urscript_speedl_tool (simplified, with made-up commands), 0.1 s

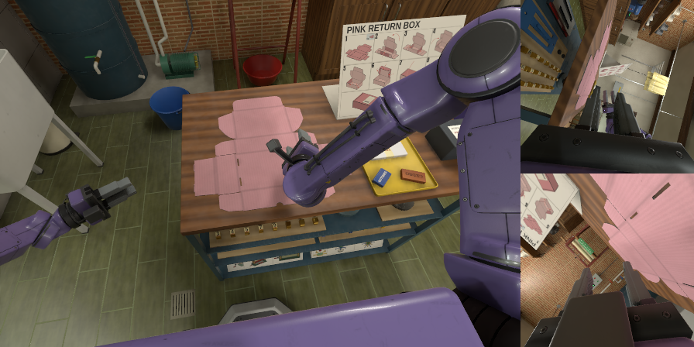R 103 542 452, 4 41 91, -48 81 -34, 50. L -358 590 335, 79 7 60, -4 -98 17, 24. Base. Head -9 57. Camera 1489, 0 84 54, 100 0 0

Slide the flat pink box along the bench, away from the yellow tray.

right: speedl(in_tool([0.087, -0.061, 0.189, -0.47, -0.06, 1.15]), a=5)
right: rq_move(118)
left: speedl(in_tool([-0.008, -0.016, 0.029, -0.10, -0.54, 0.35]), a=5)
left: rq_move(191)
set_base([0.000, 0.000, 0.00])
set_head([0.00, 0.00])
